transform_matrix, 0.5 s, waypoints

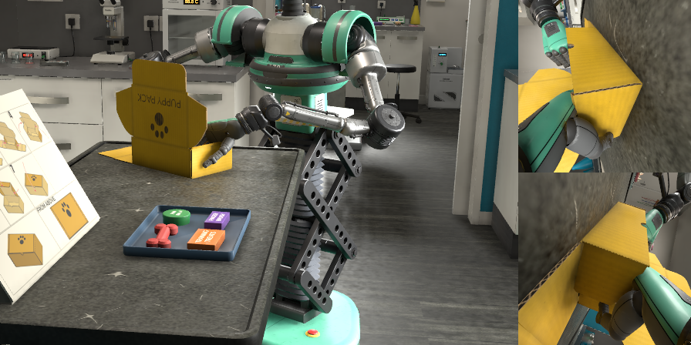R 568 -111 47, 91 1 -41, 0 100 1, 0, tips 17 36 108, 19 49 108, 6 45 63, -10 43 56, -22 42 51. L 576 101 32, 77 -3 -64, 4 100 0, 14, tips 13 -33 123, 20 -60 124, 4 -63 125, -13 -64 121, -28 -63 109. Base. Camera 2000 1317 484, -78 -57 -25, -59 81 2
right matrix: -0.408 -0.002 0.913 0.568 0.006 1.000 0.005 -0.111 -0.913 0.008 -0.408 0.047; gripper: 0.000; thumb: 0.017 0.036 0.108; index: 0.019 0.049 0.108; middle: 0.006 0.045 0.063; ring: -0.010 0.043 0.056; little: -0.022 0.042 0.051
left matrix: -0.639 0.041 0.768 0.576 0.029 0.999 -0.029 0.101 -0.769 0.003 -0.640 0.032; gripper: 0.014; thumb: 0.013 -0.033 0.123; index: 0.020 -0.060 0.124; middle: 0.004 -0.063 0.125; ring: -0.013 -0.064 0.121; little: -0.028 -0.063 0.109
base: 0.000 0.000 0.000

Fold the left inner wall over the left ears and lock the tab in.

right matrix: -0.369 -0.008 0.929 0.570 0.001 1.000 0.010 -0.110 -0.929 0.005 -0.369 0.040; thumb: 0.020 0.058 0.092; index: 0.024 0.032 0.093; ring: -0.010 0.042 0.056; little: -0.021 0.041 0.052
left matrix: -0.759 0.042 0.650 0.567 0.046 0.999 -0.010 0.100 -0.650 0.022 -0.760 0.032; gripper: 0.033; thumb: 0.015 -0.022 0.124; index: 0.022 -0.073 0.125; middle: 0.004 -0.072 0.125; ring: -0.013 -0.072 0.122; little: -0.028 -0.074 0.109
